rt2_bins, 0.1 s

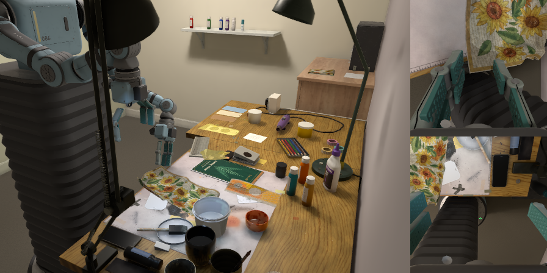R 533 -162 323, 0 0 -100, 0 -100 0, 120. L 398 156 40, 16 -52 -84, -18 -85 49, 39. Camera 1060 -776 670, -41 81 -42, 89 45 1

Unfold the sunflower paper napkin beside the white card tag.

0 128 128 128 128 128 128 0 128 128 127 122 130 129 172
